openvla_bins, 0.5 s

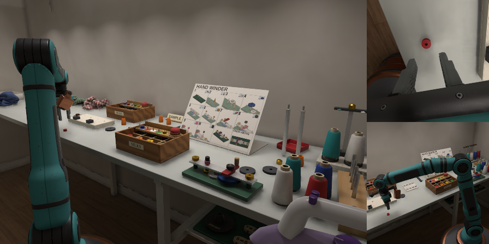R -670 -25 1386, 1 97 26, 60 -21 77, 38. Base. Camera 1220, -1 -96 -26

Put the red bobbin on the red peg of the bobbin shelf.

126 132 130 128 128 128 89 128 128 128
